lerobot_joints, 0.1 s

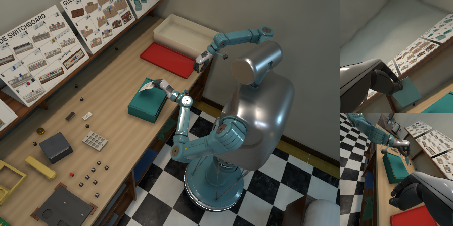R joints 86 81 -79 131 88 -54 0, 402 -249 978, -1 0 -100, 65 76 0, 4, tips 15 37 124, 21 56 125, 4 56 125. L joints 38 14 -61 107 123 67 -101, 570 20 992, 87 -6 -48, -49 -7 -87, 0, tips 15 -41 124, 17 -52 125, 7 -45 63. Torso joints 284. Base. Camera 101 821 2017, 23 -54 -81, -86 -50 8
{"right_j1.pos": 86.2, "right_j2.pos": 80.7, "right_j3.pos": -79.2, "right_j4.pos": 130.9, "right_j5.pos": 88.2, "right_j6.pos": -53.7, "right_j7.pos": 0.3, "right_grip.pos": 4, "right_thumb_x.pos": 15.2, "right_thumb_y.pos": 37.0, "right_thumb_z.pos": 124.1, "right_index_x.pos": 20.9, "right_index_y.pos": 56.3, "right_index_z.pos": 125.2, "right_middle_x.pos": 4.4, "right_middle_y.pos": 56.0, "right_middle_z.pos": 125.1, "left_j1.pos": 38.5, "left_j2.pos": 13.5, "left_j3.pos": -61.2, "left_j4.pos": 107.0, "left_j5.pos": 123.4, "left_j6.pos": 66.5, "left_j7.pos": -101.0, "left_grip.pos": 0, "left_thumb_x.pos": 15.5, "left_thumb_y.pos": -41.2, "left_thumb_z.pos": 124.1, "left_index_x.pos": 16.7, "left_index_y.pos": -52.4, "left_index_z.pos": 125.0, "left_middle_x.pos": 6.6, "left_middle_y.pos": -44.9, "left_middle_z.pos": 63.0, "t1.pos": 284.4, "forward.pos": 0.0, "left.pos": 0.0, "turn_left.pos": 0.0}

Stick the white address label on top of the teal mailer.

{"right_j1.pos": 85.4, "right_j2.pos": 72.7, "right_j3.pos": -78.9, "right_j4.pos": 124.9, "right_j5.pos": 87.6, "right_j6.pos": -52.3, "right_j7.pos": -1.1, "right_grip.pos": 4, "right_thumb_x.pos": 15.5, "right_thumb_y.pos": 36.8, "right_thumb_z.pos": 123.9, "right_index_x.pos": 20.9, "right_index_y.pos": 55.8, "right_index_z.pos": 125.4, "right_middle_x.pos": 4.4, "right_middle_y.pos": 56.2, "right_middle_z.pos": 125.2, "left_j1.pos": 37.3, "left_j2.pos": 13.5, "left_j3.pos": -62.7, "left_j4.pos": 99.6, "left_j5.pos": 115.4, "left_j6.pos": 63.3, "left_j7.pos": -91.7, "left_grip.pos": 0, "left_thumb_x.pos": 16.3, "left_thumb_y.pos": -47.7, "left_thumb_z.pos": 122.1, "left_index_x.pos": 17.3, "left_index_y.pos": -46.1, "left_index_z.pos": 122.9, "left_middle_x.pos": 6.6, "left_middle_y.pos": -44.4, "left_middle_z.pos": 63.5, "t1.pos": 284.2, "forward.pos": -0.1, "left.pos": -0.1, "turn_left.pos": 0.0}
